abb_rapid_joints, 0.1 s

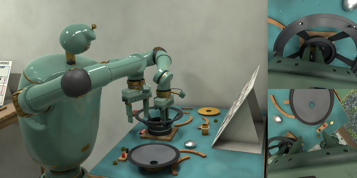R joints 126 15 -93 102 -104 106 -104, 453 -7 166, 0 0 -100, -39 -92 0, 68. L joints 122 54 -109 123 124 -96 94, 453 231 59, 0 0 -100, -4 -100 0, 15. Torso joints 189. Base. Camera 1061 -1049 616, -49 83 -27, 87 49 -7
T_ROB_R: MoveAbsJ [126.4,14.9,-93.4,102.3,-103.9,106.3,-104.2], vmax, fine, tool0;
T_ROB_R: g_MoveTo 68.0;
T_ROB_L: MoveAbsJ [121.9,54.5,-109.2,123.3,123.9,-96.1,93.6], vmax, fine, tool0;
T_ROB_L: g_MoveTo 15.4;
Set_torso [189.4];
Set_base [0.0,0.0,0.0];

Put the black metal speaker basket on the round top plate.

T_ROB_R: MoveAbsJ [126.4,15.0,-93.4,102.3,-103.9,106.2,-104.2], vmax, fine, tool0;
T_ROB_L: MoveAbsJ [117.9,55.0,-104.5,123.0,124.1,-98.9,66.4], vmax, fine, tool0;
T_ROB_L: g_MoveTo 0.0;
Set_base [0.0,0.1,0.0];
